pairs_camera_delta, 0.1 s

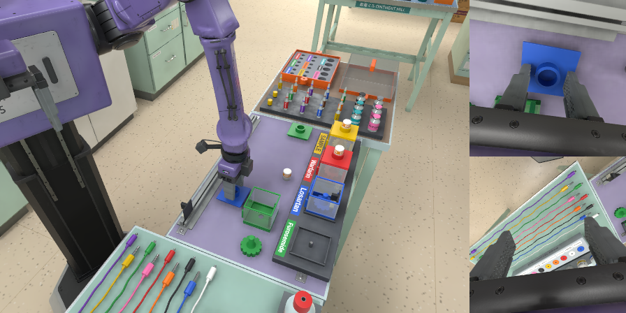R -315 -32 470, 0 74 68, 76 -44 48, 94. L -2 88 899, -1 74 67, 43 -60 67, 46. Base. Camera 704, 0 -74 -68

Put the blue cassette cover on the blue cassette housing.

R: position x=+0 y=+0 z=+0 | L: position x=+0 y=+5 z=+4 rotation rx=-0.1 ry=+0.1 rz=-0.1
